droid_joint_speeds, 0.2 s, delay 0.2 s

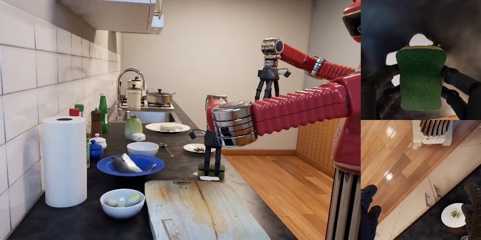R joints 104 39 -80 109 104 -103 -17, 439 -150 253, 0 0 -100, 0 100 0, 126, tips 18 -74 147, 18 74 147, -18 74 147, -18 -74 147. L joints 70 49 -76 108 -105 92 -3, 473 233 22, 0 0 -100, 50 -86 0, 45, tips 18 30 147, 18 -31 147, -18 -30 147, -18 32 147. Torso joints 488. Camera -48 1118 382, 60 -78 -18, -79 -61 4

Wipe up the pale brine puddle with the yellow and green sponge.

[0.00, 0.00, 0.00, 0.00, 0.00, 0.00, 0.00, 0.00, 0.000, 0.000, 0.000, 0.000, 0.000, 0.000, 0.000, 0.000, 0.000, 0.000, 0.000, 0.000, -0.05, 0.23, 0.03, 0.13, 0.02, -0.05, -0.09, 0.76, 0.000, 0.000, 0.000, 0.000, 0.000, 0.000, 0.000, 0.000, 0.000, 0.000, 0.000, 0.000, 0.000]
